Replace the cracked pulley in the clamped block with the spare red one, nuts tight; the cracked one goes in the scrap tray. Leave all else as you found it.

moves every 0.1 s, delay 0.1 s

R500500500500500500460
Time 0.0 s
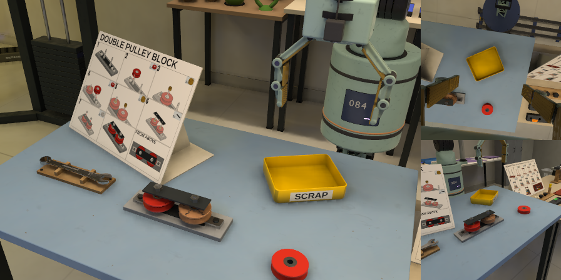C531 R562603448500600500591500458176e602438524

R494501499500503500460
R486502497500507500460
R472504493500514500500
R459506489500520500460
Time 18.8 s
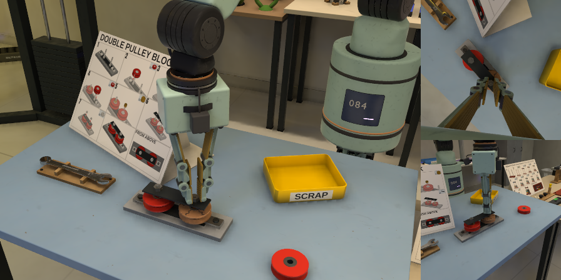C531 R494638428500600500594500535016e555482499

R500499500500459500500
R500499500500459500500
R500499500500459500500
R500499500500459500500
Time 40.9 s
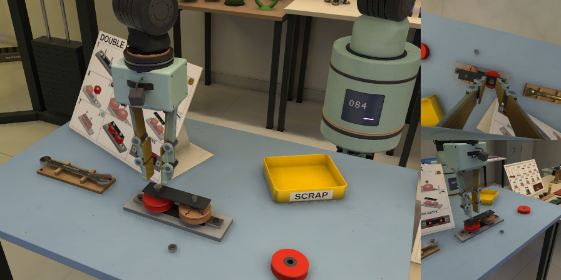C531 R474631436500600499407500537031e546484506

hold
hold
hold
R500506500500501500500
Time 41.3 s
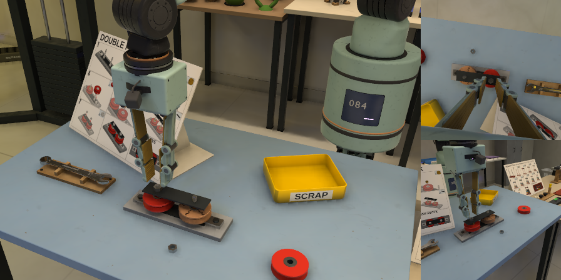C531 R474633437500600500409500542031e545484506

R500512500
R500514500
R500511500
R500505500
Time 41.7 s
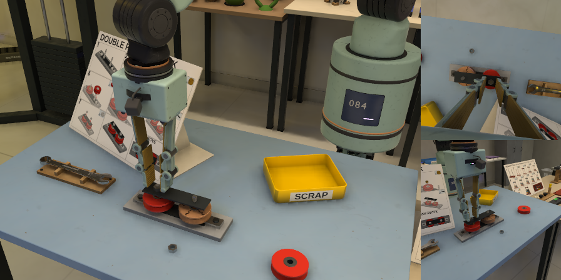C531 R473637437500600500410500543031e544486505

R500502500
hold
R500500500500500500469
hold
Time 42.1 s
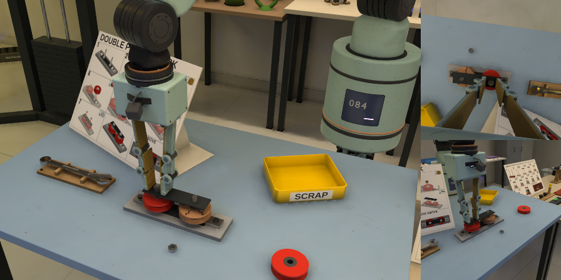C531 R473638437500600500410500543031e544487505

hold
hold
hold
hold
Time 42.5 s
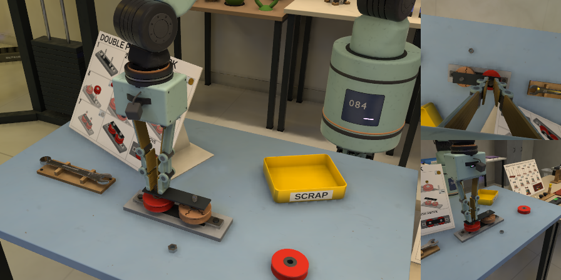C531 R473638437500600500410500543016e544487505

R500500500500496500500
R500500500500489500500
R500500500500484500500
R500500500500481500500
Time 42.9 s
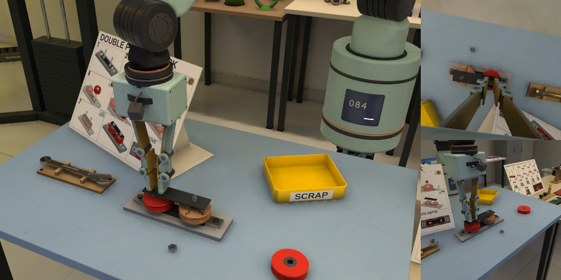C531 R473638437500600500406500533016e544487505

R500500500500480500500
R500500500500480500500
R500500500500485500500
R500500500500492500500
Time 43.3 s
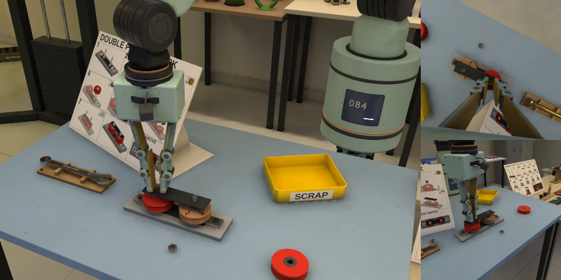C531 R473638437500600500401500511016e544487505

hold
hold
R500500500500482500500
R500500500500465500500
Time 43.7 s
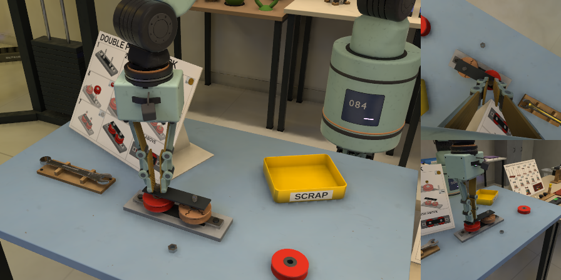C531 R473638437500600500400500497016e544487505

R500500500500458500500
R500500500500459500500
R500500500500460500500
R500500500500459500500
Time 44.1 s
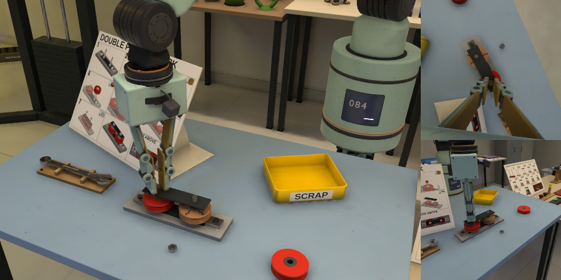C531 R473638437500600500421500439016e544487505

R501500500500459500500
R501500500500459500500
R501500500500459500500
R500500500500459500500
